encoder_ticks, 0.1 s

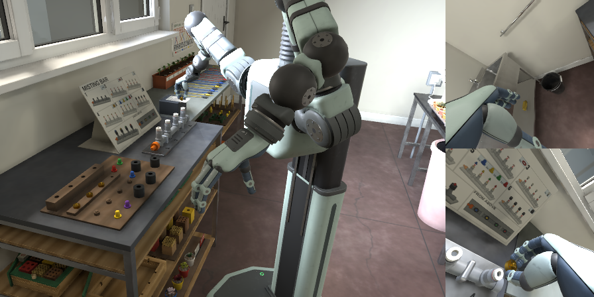R joints 150 55 -100 89 -52 6 -9, 107 -736 157, 0 -1 -100, 51 -86 1, 13, tips 12 25 104, 20 52 106, 5 50 105, -8 36 47. L joints 160 -14 -61 125 -56 -16 -17, 407 352 345, 0 0 -100, -100 0 0, 81, tips 13 10 103, 18 -89 104, 3 -89 105, -11 -90 102. Torso joints 709. Base. Camera 631 789 662, -40 -81 -43, -91 42 5
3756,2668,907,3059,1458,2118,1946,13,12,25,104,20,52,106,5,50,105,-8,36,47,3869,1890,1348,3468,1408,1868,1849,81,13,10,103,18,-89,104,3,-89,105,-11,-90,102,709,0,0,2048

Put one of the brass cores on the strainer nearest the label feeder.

3760,2696,911,3039,1472,2133,1952,0,14,33,102,19,47,104,5,47,104,-8,36,47,3868,1890,1348,3468,1408,1869,1849,81,13,10,103,18,-89,104,3,-89,105,-11,-90,102,709,0,0,2048
